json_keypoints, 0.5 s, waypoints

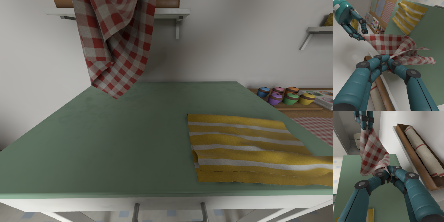R 569 11 1217, 32 75 -58, 94 -20 26, 0, tips 0 -5 145, 12 2 148, -12 1 146. L 531 195 1223, 23 -75 -62, -40 51 -76, 0, tips 0 4 146, 12 -5 147, -12 -5 147. Base. Head 0 36. Camera 196 0 1061, 81 0 -58, 0 -100 0
{"right": {"points": [530.8, -79.1, 1287.4, 559.4, 12.6, 1214.7, 578.3, 8.6, 1220.0], "thumb": [0.0, -5.2, 145.4], "index": [11.5, 2.3, 147.5], "middle": [-11.5, 0.6, 146.2]}, "left": {"points": [502.7, 284.6, 1297.0, 526.7, 199.8, 1214.9, 534.7, 189.6, 1230.2], "thumb": [0.0, 3.9, 146.3], "index": [11.5, -5.0, 147.4], "middle": [-11.5, -4.6, 147.3]}, "base": [0.0, 0.0, 0.000], "head": [-0.001, 0.621]}

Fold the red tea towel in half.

{"right": {"points": [518.9, -61.3, 1342.2, 550.0, 14.6, 1254.1, 568.4, 13.4, 1261.8], "thumb": [0.0, 17.5, 131.9], "index": [11.5, -17.0, 137.1], "middle": [-11.5, -16.3, 137.1]}, "left": {"points": [508.4, 318.6, 1251.2, 521.6, 220.0, 1183.4, 533.8, 213.7, 1197.9], "thumb": [0.0, -20.4, 131.6], "index": [11.5, 15.2, 136.5], "middle": [-11.5, 14.5, 137.0]}, "base": [-0.1, 0.0, 0.000]}
